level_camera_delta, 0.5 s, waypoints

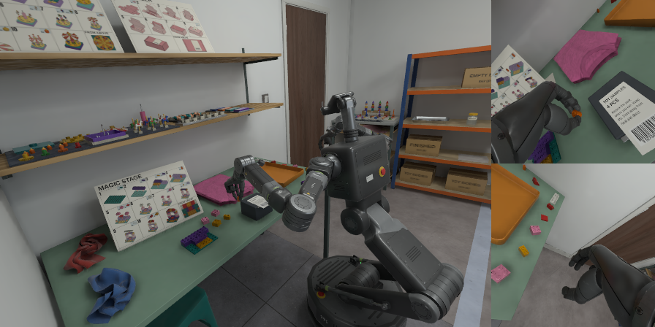R 508 515 1572, 0 100 0, -56 0 83, 44, tips 15 17 125, 24 76 125, 6 76 125, -10 40 66, -21 39 60. L -83 525 995, 0 100 0, 59 -1 -81, 8, tips 15 -33 124, 24 -55 125, 7 -57 125, -10 -43 56, -22 -42 51. Base. Camera 648, -3 34 94, 100 9 0

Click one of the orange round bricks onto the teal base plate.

R500500500500500500499t500500500i500500500m500500500r500500500l500500500 L416528412499490501492t501486496i499504498m499507497r500500500l501501501 B500500500
